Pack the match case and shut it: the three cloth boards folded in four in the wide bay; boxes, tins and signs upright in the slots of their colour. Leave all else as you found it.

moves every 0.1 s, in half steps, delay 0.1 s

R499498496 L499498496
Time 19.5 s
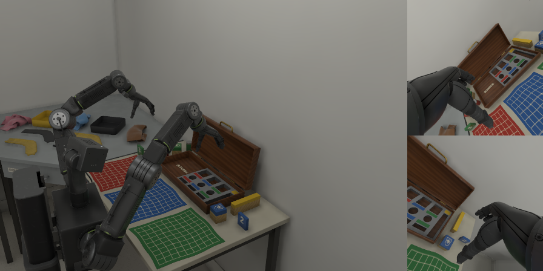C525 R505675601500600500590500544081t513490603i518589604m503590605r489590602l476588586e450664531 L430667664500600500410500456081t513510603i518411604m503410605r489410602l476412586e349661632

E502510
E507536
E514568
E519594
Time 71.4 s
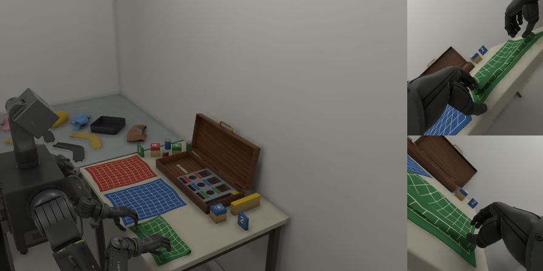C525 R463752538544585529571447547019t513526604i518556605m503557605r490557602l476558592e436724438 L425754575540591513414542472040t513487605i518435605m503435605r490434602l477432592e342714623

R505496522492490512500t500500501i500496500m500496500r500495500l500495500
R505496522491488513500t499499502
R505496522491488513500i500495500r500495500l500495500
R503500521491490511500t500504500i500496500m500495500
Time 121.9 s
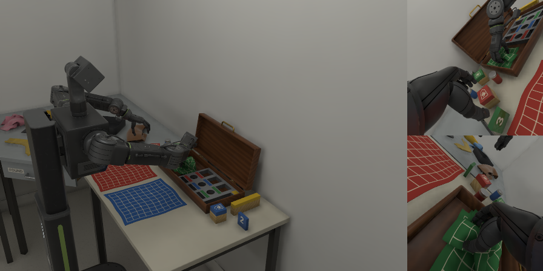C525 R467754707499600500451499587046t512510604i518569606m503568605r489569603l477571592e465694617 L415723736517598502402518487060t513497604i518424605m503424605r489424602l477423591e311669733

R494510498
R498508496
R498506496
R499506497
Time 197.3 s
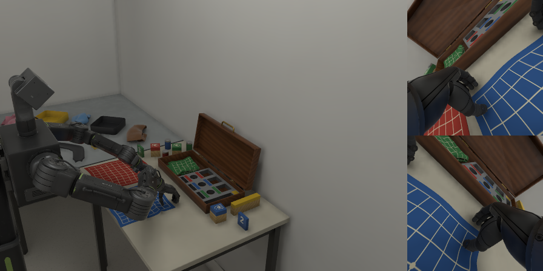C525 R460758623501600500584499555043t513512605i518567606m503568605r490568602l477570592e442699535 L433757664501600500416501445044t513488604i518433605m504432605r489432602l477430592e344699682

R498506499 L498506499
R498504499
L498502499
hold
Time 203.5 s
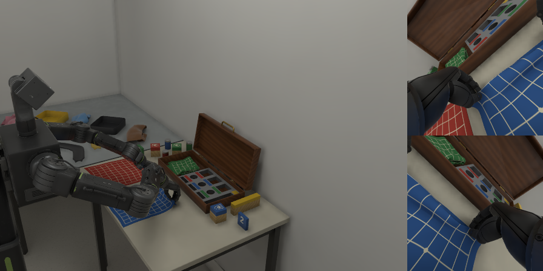C525 R465754626501600500584499555000t513536603i517548605m504548605r489543602l477545592e443698537 L438754667501600501416501446000t514464602i518452605m504452605r489458603l477456592e347697681

R522470514502496497500 L524468514502504497500
R523468513502494497500 L523468515502504497500
R522468514504494498500 L523468515502504497500
R523468513504496498500 L523468515502504497500
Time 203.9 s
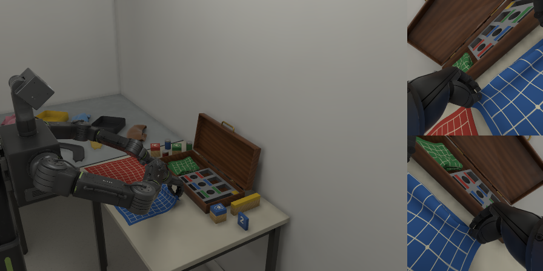C525 R469749629503600501582497557000t513536603i517548605m504548605r489543602l477545592e444695539 L442749669502600502415503447000t514464602i518452605m504452605r489458603l477456592e349695681

R521468512503496495500e505480511 L522468514503506495500e512480500
R513462506504496493500 L513462506504506493500
R502458501504494493500 L503456499506506492500
R494454494506494492500 L493454496504506491500
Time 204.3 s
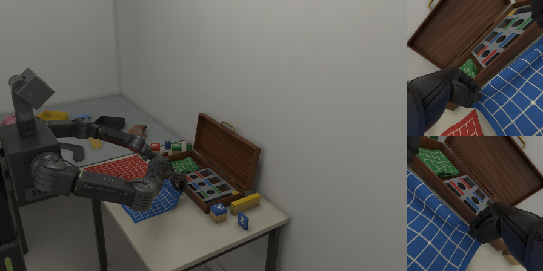C525 R472743631505600504580493560000t513536603i517548605m504548605r489543602l477545592e445692539 L445743672506600504413507450000t514464602i518452605m504452605r489458603l477456592e350691682

R490450493507494493500 L490452493504506491500
R488450492507494493500 L490452493504506491500
R489454491507494493500 L491454492506506492500
R484462487506494492500 L485462490504506493500
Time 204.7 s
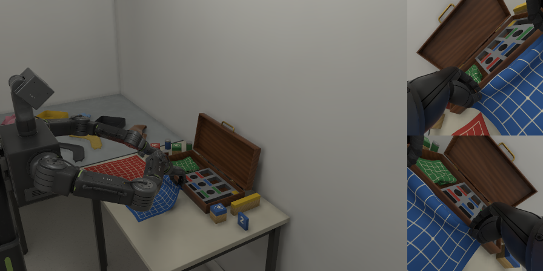C525 R471736630509599508578488562000t513536603i517548605m504548605r489543602l477545592e446690536 L445736671511599506412512453000t514464602i518452605m504452605r489458603l477456592e348690683

R479472484504496493500 L478470486504504493500
R473478482504496493500 L472478481503504492500
R473482480506496494500 L470482480503504492500
R471484479506496494500 L471484479503504492500
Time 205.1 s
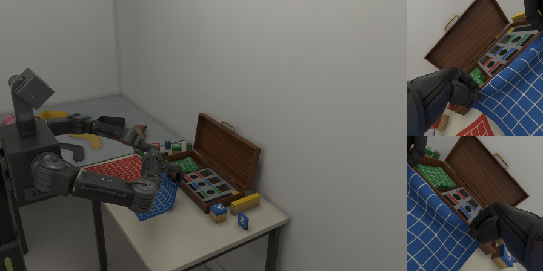C525 R468731628513599511576483563000t513536603i517548605m504548605r489543602l477545592e446689532 L441731669515599508412517456000t514464602i518452605m504452605r489458603l477456592e345689685

R473484480506496494500 L473484480504504493500e482494510
R478488486e502494487 L481488485
R488494492501498498500 L488492492501502498500
hold
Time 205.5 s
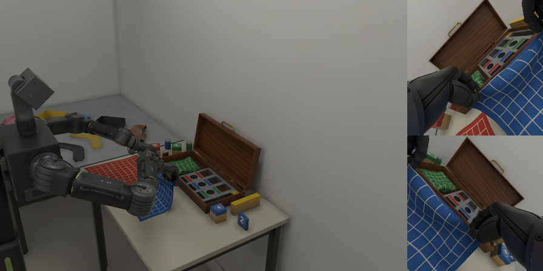C525 R464729625516598514574479564000t513536603i517548605m504548605r489543602l477545592e446688527 L438729666519598509412521458000t514464602i518452605m504452605r489458603l477456592e341688687

hold
hold
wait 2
R489500491501498498500 L487502491501502498500
R482504483501496498500 L478506483501504498500
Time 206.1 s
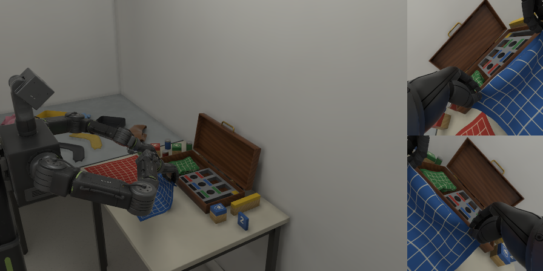C525 R464729625516598514574479564000t513536603i517548605m504548605r489543602l477545592e446688527 L437729666519598509412521458000t514464602i518452605m504452605r489458603l477456592e341688687

R475508476502494497500 L469508475502506497500
R473510475502494497500 L465510472501506496500
R473510475502494497500 L465510472501506496500
R472508477504494498500 L467510471501506496500
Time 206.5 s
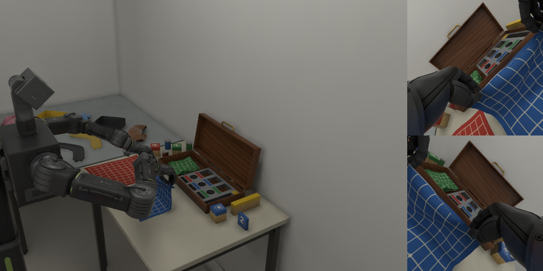C525 R461730622517597515571477566000t513536603i517548605m504548605r489543602l477545592e446689524 L434730663521597509411523461000t514464602i518452605m504452605r489458603l477456592e338689688

R473508475504494498500 L465510472502506497500
R470510476504494498500 L467510471502506497500
R470514476501494498500 L465514472501506498500
R466520475500492500500 L464518474500508500500
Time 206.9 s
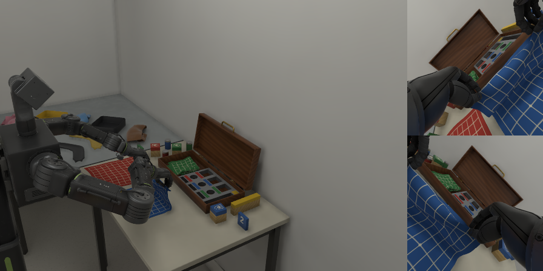C525 R456732618518597518568475568000t513536603i517548605m504548605r489543602l477545592e445691518 L428732657524597509410525465000t514464602i518452605m504453605r489458603l477456592e333692689

R466524475500492500500 L465522477500510500500e479504503
R465526477500490500500 L465526477499510502500
R465526477499490502500 L465526477499510502500
R463526476499490502500e494504480 L463526476499508502500
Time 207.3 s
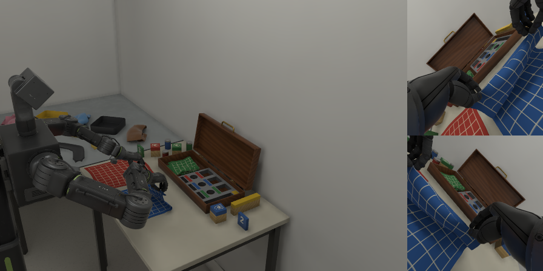C525 R451736615517597519566474571000t513536603i517548605m504548605r489543602l477545592e444692515 L423735654524597508409525469000t514464602i518452605m504453605r489458603l477456592e330693689

R463526476499490502500 L463524476499508502500
R465524477497492501500 L464526479499508502500
R470526480496494502500 L468526479499508504500
R473528482495494504500 L473528482498506506500
